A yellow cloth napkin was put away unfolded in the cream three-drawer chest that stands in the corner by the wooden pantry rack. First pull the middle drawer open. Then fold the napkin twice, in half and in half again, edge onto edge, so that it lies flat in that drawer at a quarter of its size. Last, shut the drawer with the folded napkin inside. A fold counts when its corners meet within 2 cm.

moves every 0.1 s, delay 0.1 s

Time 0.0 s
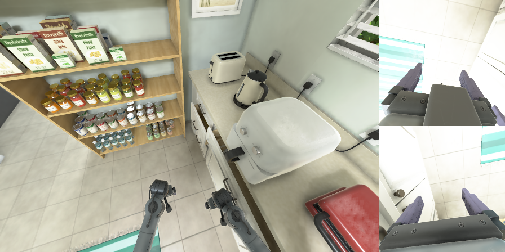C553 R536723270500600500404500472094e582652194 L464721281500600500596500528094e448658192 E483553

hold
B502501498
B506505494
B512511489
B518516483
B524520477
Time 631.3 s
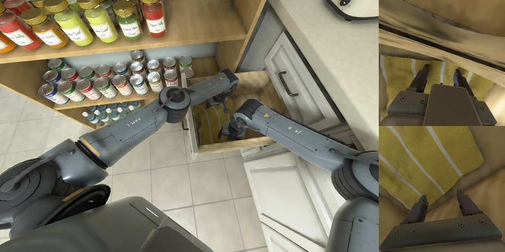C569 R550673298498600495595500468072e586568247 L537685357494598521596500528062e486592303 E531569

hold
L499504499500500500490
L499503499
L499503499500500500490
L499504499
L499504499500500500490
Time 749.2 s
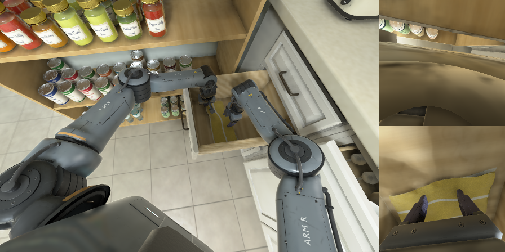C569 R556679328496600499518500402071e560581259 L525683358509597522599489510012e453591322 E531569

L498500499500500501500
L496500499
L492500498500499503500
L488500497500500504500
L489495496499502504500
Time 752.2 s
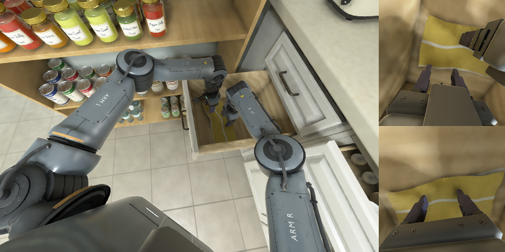C569 R554682330499600500523500403071e553584260 L529670344507600495528493404050e459576323 E531569

hold
hold
hold
hold
L500500501
hold
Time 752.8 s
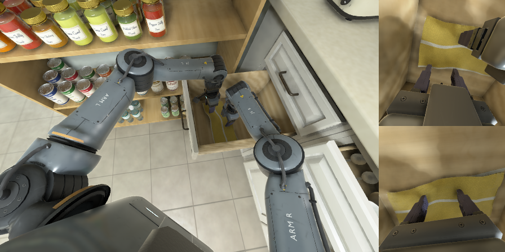C569 R554682330499600500523500403071e553584260 L529670344507600495528493404050e459576323 E531569

hold
L501500500
hold
hold
R500505500
R500509500
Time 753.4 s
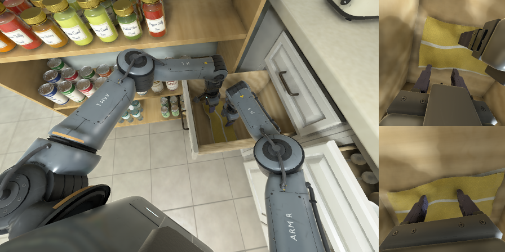C569 R554682330499600500523500403071e553585260 L529670344507600495528493404050e459576323 E531569

R500510499
R500508500
R500506500
R500505500
hold
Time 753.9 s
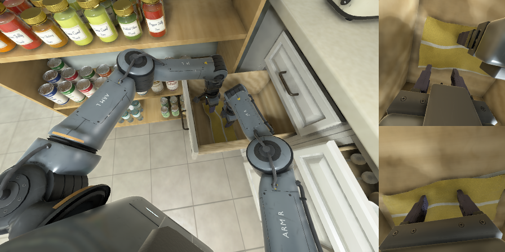C569 R554686330499600500523500403071e550587260 L529670344507600495528493404050e459576323 E531569

R499505499500500500492
hold
hold
hold
hold
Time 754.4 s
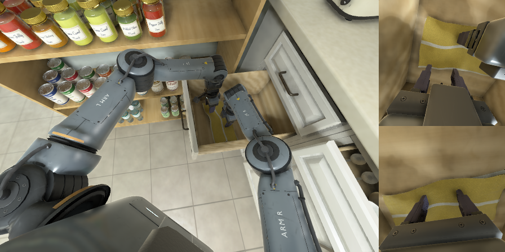C569 R554686330500600500523500403064e549588260 L529670344507600495528493404050e459576323 E531569

hold
R499505498500500500492
hold
hold
hold
R499505498500499501492
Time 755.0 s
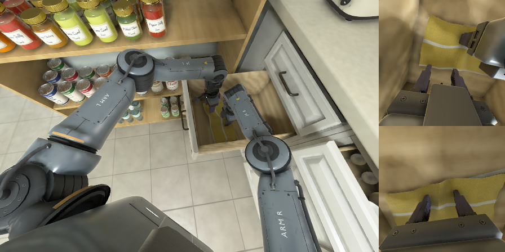C569 R554686330500600500523500403056e550588260 L529670344507600495528493404050e459576323 E531569

hold
hold
hold
R499505497500500500493
hold
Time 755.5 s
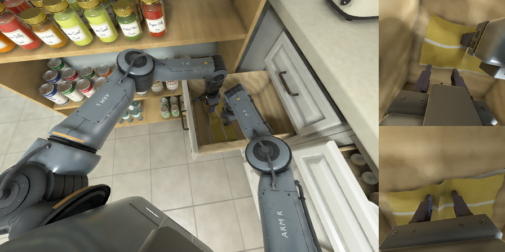C569 R554686330500600500524500403042e550587260 L529670344507600495528493404050e459576323 E531569

hold
hold
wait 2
R498505498499500501500
R498505498499500501493
hold
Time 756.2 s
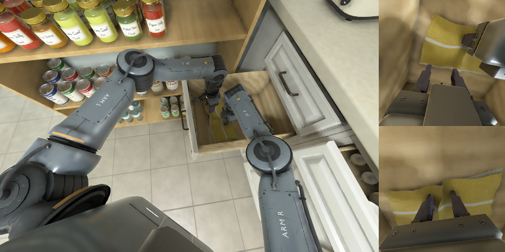C569 R554686330500600500524500403041e549588260 L529670344507600495528493404050e459576323 E531569

hold
hold
R499505497499500500492
Re500500499
R499505497500500500493
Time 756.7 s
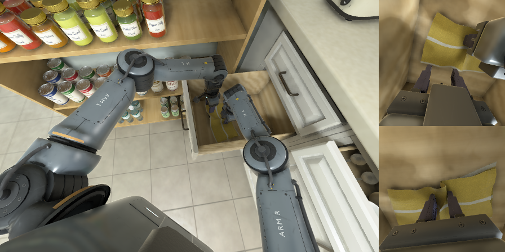C569 R554686331500600500524500403027e549588260 L529670344507600495528493404050e459576323 E531569

hold
R499505496499500501494
hold
hold
hold
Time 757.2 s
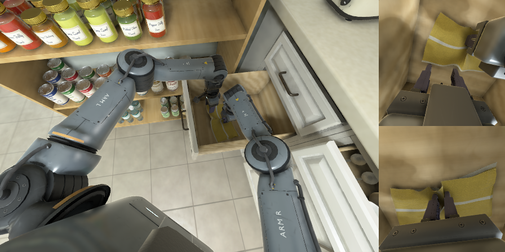C569 R554686331500600500524500403016e549587260 L529670344507600495528493404050e459576323 E531569

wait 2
R499505496500500500492
R499504496500500500492
R499504497499500501492
R499504497499500501492
hold
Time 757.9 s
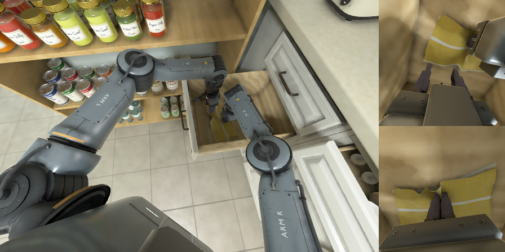C569 R554686330500600500524500403005e550587260 L529670344507600495528493404050e459576322 E531569

R499503497500500500495
hold
hold
R499502497
hold
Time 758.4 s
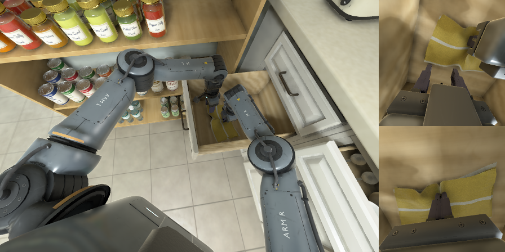C569 R554686330500600501524501403002e551586260 L529670344507600495528493404050e459576323 E531569

R499501498
hold
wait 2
R500499499
R501496499499501501500
R502492499499502502500
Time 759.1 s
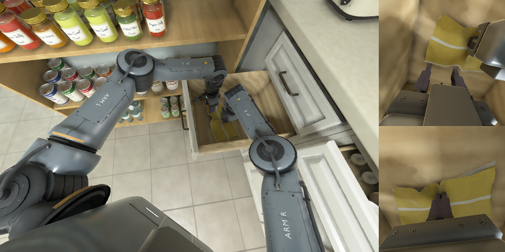C569 R554685330499600500523500403002e551586260 L529670344507600495528493404050e459576323 E531569

R503488500500502503500
R507486500500502504500
R508486500499503504500
R507486500498503505500
R506487501499502505500
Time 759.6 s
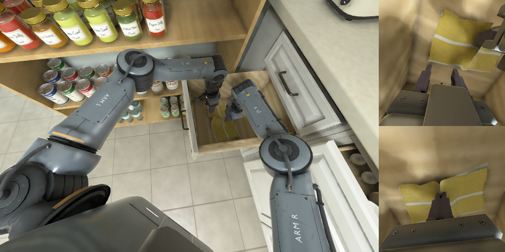C569 R557678330492600498519500402002e556582260 L529670344507600495528493404050e459576323 E531569

R505490501499502504500
R505494500
R502498499500501501500
hold
R500500500
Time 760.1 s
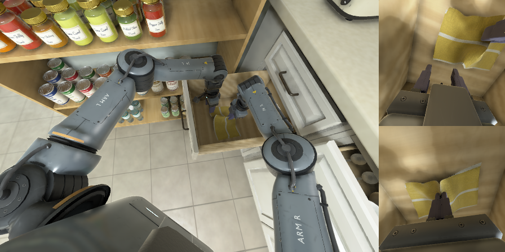C569 R559675330488599498516500401002e557581260 L529670344507600495528493404050e459576323 E531569

hold
hold
L500496500500501500530
L501492499501503500500
L502488496502505500500
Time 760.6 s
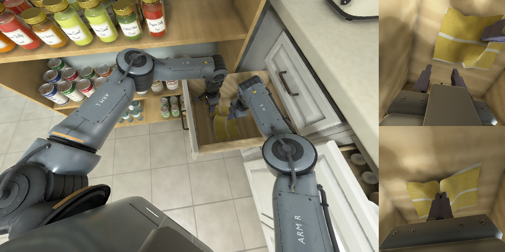C569 R559675330488599498516500401002e557581260 L529668344507600496525494403050e459575323 E531569

L504486492503506501500
L507488485503505501500
L510492477502505500500
L511495473502505499500
L510497474502504499500
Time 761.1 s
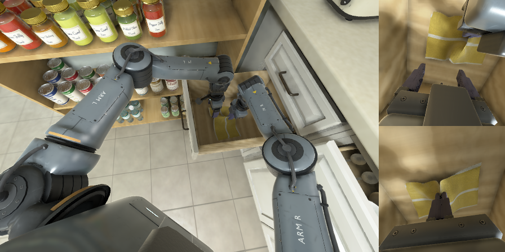C569 R559675330488599498516500401002e557581260 L533663334507600499516498401080e460572323 E531569

L507499480501503500500
L505499487500502500500
hold
L500500499
hold
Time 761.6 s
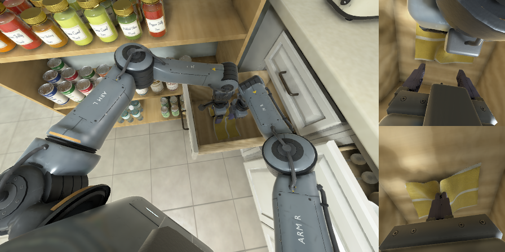C569 R559675330488599498516500401002e557581260 L535663328507600500513499401080e461572322 E531569

hold
R500498498500499500500 L500498499e501492500
R501496496 L500496498e501490500
R502493493500498500500 L501493496e500491501
R502491491500497500500 L501491494500500499500
R502489489500497500500 L501490493
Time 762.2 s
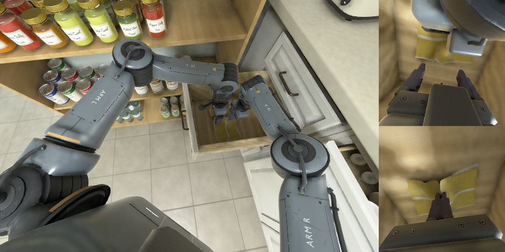C569 R560671327488599498520500402002e565576258 L536659326508600500513499401080e460567323 E531569

R501488490500497500500 L500490494e498491501
R500492492 L500492496
R500495496499498501500 L500495497
L500499498500500500500
R500500499500500500500
